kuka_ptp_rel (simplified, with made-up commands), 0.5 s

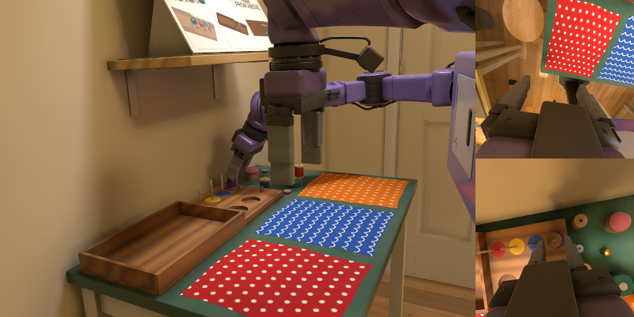R joints 87 48 89 95 -94 -85 87, 636 -231 68, 49 -9 -87, -16 -99 1, 39. L joints 157 66 49 128 -20 -115 83, 360 250 231, 0 0 -100, -17 -99 0, 94. Torso joints 647. Base. Camera 252 758 373, 34 -91 -24, -94 -34 -5

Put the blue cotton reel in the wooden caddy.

R: PTP_REL {A1 -0.09, A2 11.26, A3 1.33, A4 14.82, A5 0.60, A6 -3.42, A7 3.96}
R: GRIP(42.1)
L: PTP_REL {A1 -0.05, A2 0.02, A3 -0.01, A4 -0.02, A5 -0.06, A6 0.02, A7 -0.05}
